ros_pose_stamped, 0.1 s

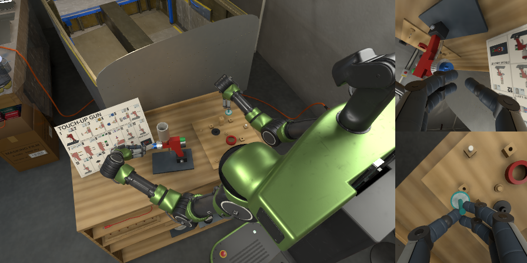R 681 -211 1012, -8 -8 -99, -69 72 -1, 0, tips 0 -8 145, 12 11 147, -12 3 144. L 633 344 1075, 27 -80 -54, 86 45 -25, 11, tips 0 15 146, 12 -13 146, -12 -13 147. Base. Camera -84 457 2066, 52 -32 -79, -53 -85 -1
right_pose: {position: {x: 0.6814, y: -0.2109, z: 1.0118}, orientation: {x: 0.372, y: -0.926, z: 0.024, w: 0.051}}
right_gripper: {position: 0.0000}
right_thumb: {thumb_x: 0.0000, thumb_y: -0.0080, thumb_z: 0.1452}
right_index: {index_x: 0.0115, index_y: 0.0111, index_z: 0.1474}
right_middle: {middle_x: -0.0115, middle_y: 0.0032, middle_z: 0.1444}
left_pose: {position: {x: 0.6331, y: 0.3436, z: 1.0754}, orientation: {x: 0.401, y: 0.781, z: -0.334, w: 0.343}}
left_gripper: {position: 0.0108}
left_thumb: {thumb_x: 0.0000, thumb_y: 0.0146, thumb_z: 0.1456}
left_index: {index_x: 0.0115, index_y: -0.0133, index_z: 0.1464}
left_middle: {middle_x: -0.0115, middle_y: -0.0134, middle_z: 0.1468}
base: {forward: 0.0000, left: 0.0000, turn_left: 0.000}

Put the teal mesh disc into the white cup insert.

right_pose: {position: {x: 0.6782, y: -0.1466, z: 1.0580}, orientation: {x: 0.420, y: -0.902, z: 0.043, w: 0.091}}
right_gripper: {position: 0.0003}
right_thumb: {thumb_x: 0.0000, thumb_y: -0.0022, thumb_z: 0.1429}
right_index: {index_x: 0.0115, index_y: 0.0023, index_z: 0.1441}
right_middle: {middle_x: -0.0115, middle_y: 0.0031, middle_z: 0.1448}
left_pose: {position: {x: 0.6333, y: 0.3443, z: 1.0750}, orientation: {x: 0.401, y: 0.781, z: -0.334, w: 0.343}}
left_gripper: {position: 0.0112}
left_thumb: {thumb_x: 0.0000, thumb_y: 0.0146, thumb_z: 0.1455}
left_index: {index_x: 0.0115, index_y: -0.0139, index_z: 0.1464}
left_middle: {middle_x: -0.0115, middle_y: -0.0133, middle_z: 0.1469}
